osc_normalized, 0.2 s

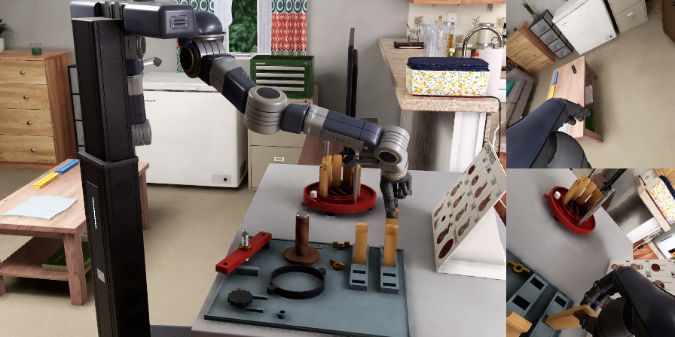R 325 -677 153, 9 -12 -99, 79 61 0, 3, tips 15 37 124, 24 55 125, 6 55 125, -9 40 61, -20 39 55. L 238 449 255, 0 -9 -100, -48 -87 8, 96, tips 15 12 123, 21 -106 124, 4 -106 125, -13 -107 122, -28 -104 102. Base. Camera -802 -1464 715, 61 72 -32, 76 -65 -1

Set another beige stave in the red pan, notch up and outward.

[-0.001, 0.000, 0.038, 0.000, 0.000, 0.000, 1.00, 0.000, 0.000, 0.000, 0.000, 0.000, 0.000, 0.000, 0.000, 0.000, 0.000, -0.001, -0.010, 0.000, 0.000, 0.000, 0.000, 0.000, 0.000, 0.000, 0.000, 0.000, -1.00, 0.000, 0.000, 0.000, 0.000, 0.000, 0.000, 0.000, 0.000, 0.000, 0.000, 0.000, 0.000, 0.000, 0.000, 0.000, 0.000, 0.000, 0.000]
